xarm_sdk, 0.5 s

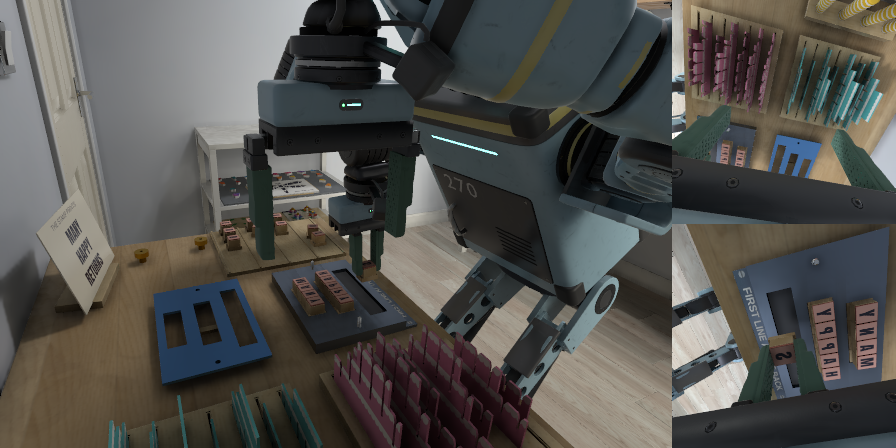R 410 60 70, -6 -1 -100, 100 -6 -6, 23. L 596 294 255, 0 1 -100, 100 -5 0, 110. Base. Camera 752 587 398, -44 -82 -38, -89 46 3
right.set_servo_cartesian([410.3, 59.6, 69.7, -176.4, 0.7, 86.4])
right.set_gripper_position(178)
left.set_servo_cartesian([596.0, 293.7, 254.9, -179.9, -0.6, 87.1])
left.set_gripper_position(850)
base.move(0.0, 0.0, 0.0)

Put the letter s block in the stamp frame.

right.set_servo_cartesian([416.4, 99.2, 59.8, -176.0, 0.2, 86.6])
right.set_gripper_position(93)
left.set_servo_cartesian([595.9, 293.6, 254.9, -180.0, -0.5, 87.1])
base.move(-0.1, -0.2, 0.0)
